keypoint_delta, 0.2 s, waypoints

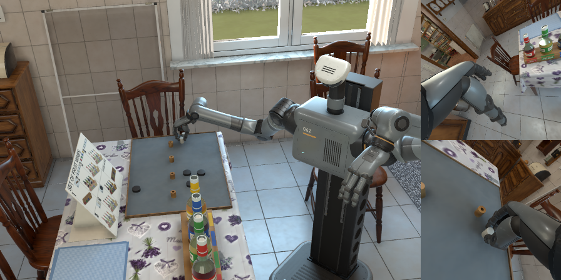R -206 1283 2091, 1 100 1, -96 0 28, 11, tips 16 32 123, 25 61 125, 6 59 124, -13 40 62. L 392 862 1085, -1 100 0, 78 1 62, 96, tips 17 13 122, 29 -106 123, 6 -107 125, -18 -107 121. Base. Camera 1321, -2 53 85, 100 4 0

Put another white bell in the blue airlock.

R500475493488500504510500496t503514496i499489497m500495498r500500497 B500500500
